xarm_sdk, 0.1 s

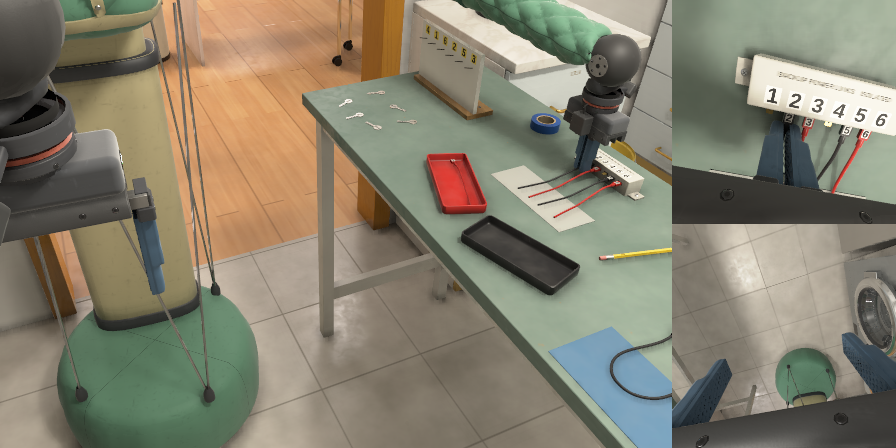R 840 1 332, 0 0 -100, 0 -100 0, 110. L 432 866 27, 0 0 -100, 100 8 0, 4. Camera 1226 73 660, -75 27 -61, 34 94 0
right.set_servo_cartesian([839.6, 1.4, 332.1, 179.9, 0.1, 0.0])
right.set_gripper_position(850)
left.set_servo_cartesian([431.7, 865.7, 27.0, -179.9, 0.1, 94.3])
left.set_gripper_position(32)

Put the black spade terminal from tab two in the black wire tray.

right.set_servo_cartesian([839.7, 1.7, 332.0, 179.9, 0.1, 0.1])
left.set_servo_cartesian([431.2, 863.2, 26.9, -179.9, 0.0, 94.4])
left.set_gripper_position(2)
